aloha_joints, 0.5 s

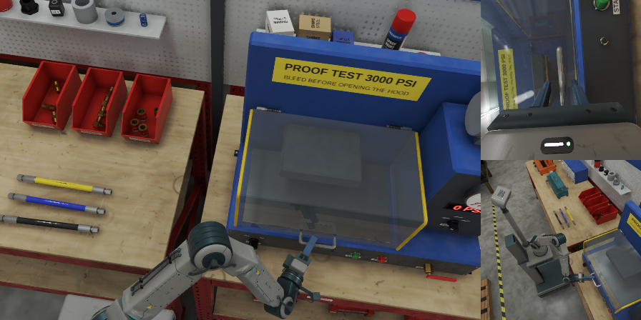R joints 46 48 -32 112 -41 -88 -57, 415 -531 163, 92 -40 0, 0 0 -100, 40. Torso joints 562. Camera -91 -307 1418, 53 3 -85, 14 -99 5
[0.809, 0.836, -0.550, 1.963, -0.711, -1.535, -0.999, 0.36, 0.562]

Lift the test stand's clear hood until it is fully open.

[0.808, 0.836, -0.549, 1.964, -0.710, -1.535, -1.000, 0.01, 0.562]
